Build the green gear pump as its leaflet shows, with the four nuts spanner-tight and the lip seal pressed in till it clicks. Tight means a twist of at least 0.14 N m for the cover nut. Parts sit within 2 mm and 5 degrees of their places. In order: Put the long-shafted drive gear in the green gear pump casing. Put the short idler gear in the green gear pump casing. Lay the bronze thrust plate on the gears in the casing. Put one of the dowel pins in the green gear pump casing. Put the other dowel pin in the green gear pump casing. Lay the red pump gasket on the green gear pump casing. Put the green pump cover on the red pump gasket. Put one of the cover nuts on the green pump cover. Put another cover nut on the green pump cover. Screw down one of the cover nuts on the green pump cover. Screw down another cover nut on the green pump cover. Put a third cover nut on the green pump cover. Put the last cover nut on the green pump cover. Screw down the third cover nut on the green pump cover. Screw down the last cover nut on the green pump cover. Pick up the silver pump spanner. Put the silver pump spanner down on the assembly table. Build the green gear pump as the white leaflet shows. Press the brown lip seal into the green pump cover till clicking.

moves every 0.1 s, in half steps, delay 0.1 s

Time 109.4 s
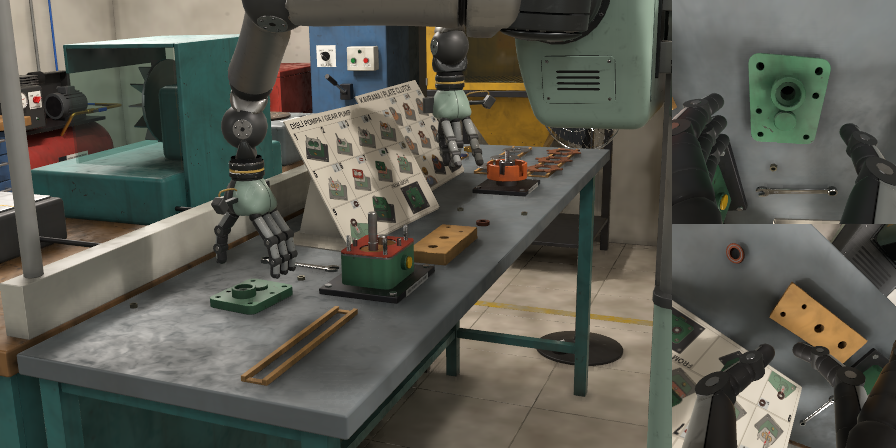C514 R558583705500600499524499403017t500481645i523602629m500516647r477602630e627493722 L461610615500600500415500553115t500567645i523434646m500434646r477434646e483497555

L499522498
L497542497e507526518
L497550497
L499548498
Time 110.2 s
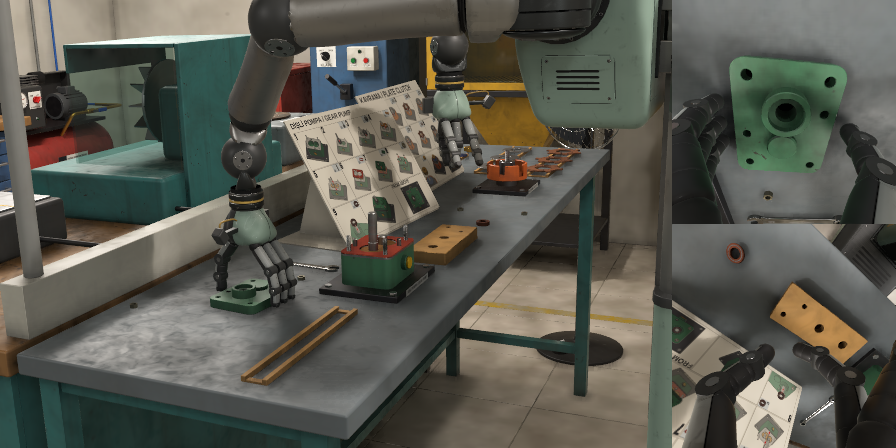C514 R558583705500600499524499403017t500481645i523602629m500516647r477602630e627493722 L461623615500600500415500552115t500567645i523434646m500434646r477434646e485506559

hold
hold
Lt500498500i500502500m500502500r500502500
Lt500495500i500505500m500506500r500506500
Li500505500
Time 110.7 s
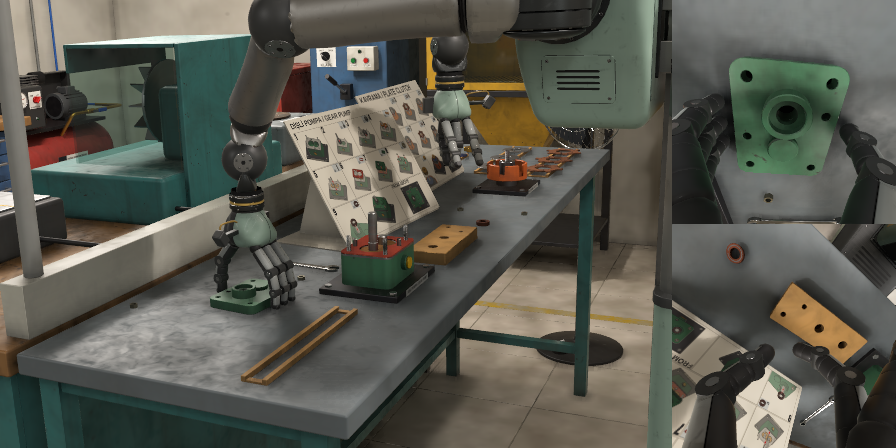C514 R558583705500600499524499403017t500481645i523602629m500516647r477602630e627493722 L461624615500600500415500552113t500566645i523435646m500436646r477436646e485506559

Lt500496500i500505500m500505500r500505500
Li500505500m500506500r500506500
Lt500498500i500505500m500506500r500506500
Lt500497500i500506500m500506500r500506500
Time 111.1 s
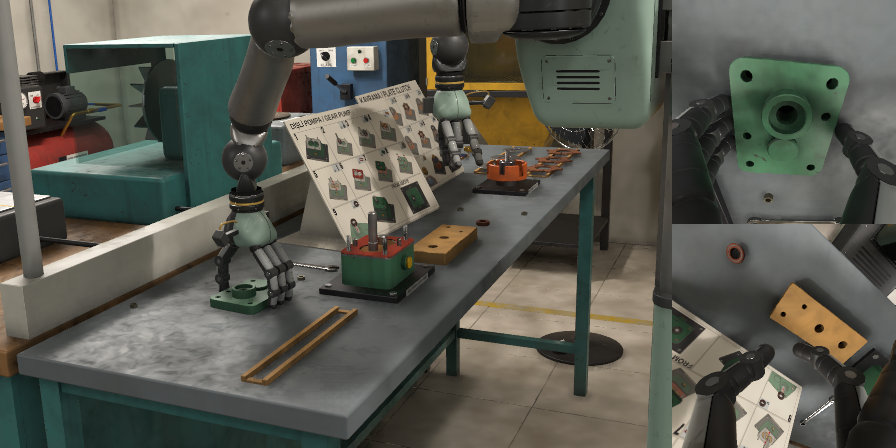C514 R558583705500600499524499403017t500481645i523602629m500516647r477602630e627493722 L461624615500600500415500552101t500562645i523442646m500443646r477443646e485506559

Lt500496500i500506500m500506500r500506500
Lt500496500i500506500m500501500r500501500
Lt500496500i500501500
Lt500490501i500506501m500507501r500507501
Lt500479501i500512501m500514501r500514501
Lt500470499i500518500m500519500r500519500
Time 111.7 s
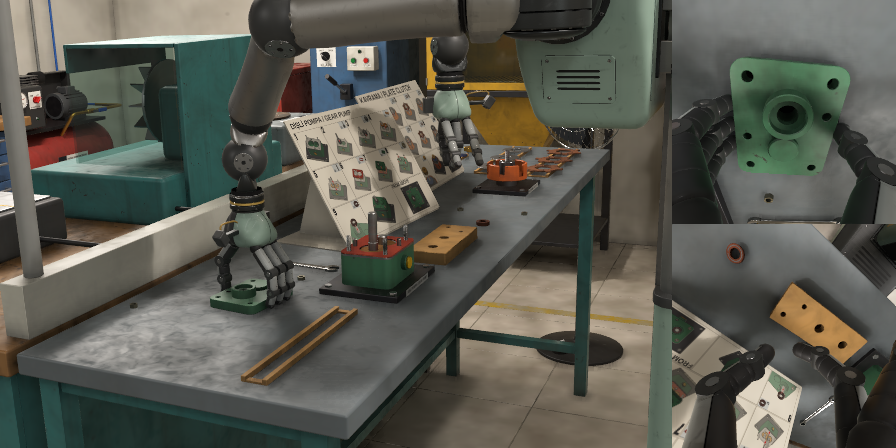C514 R558583705500600499524499403017t500481645i523602629m500516647r477602630e627493722 L461624615500600500415500552094t500558645i523446646m500445646r477445646e485506559

hold
Lt500469498i500519500m500520500r500520500
hold
Lm500519500
hold
L499492498
L499484498
L499474498
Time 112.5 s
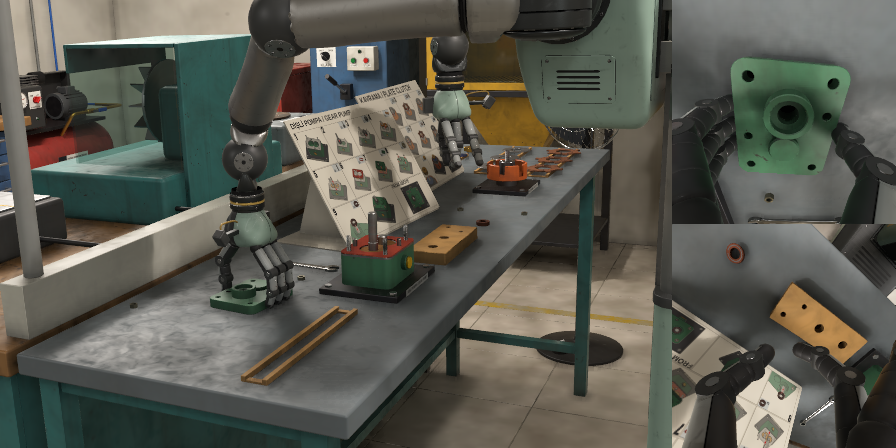C514 R558583705500600499524499403017t500481645i523602629m500516647r477602630e627493722 L461624614500600500415500552092t500557645i523448647m500447647r477447647e485506559

L502462499
L504442499
L505414496
L503404497
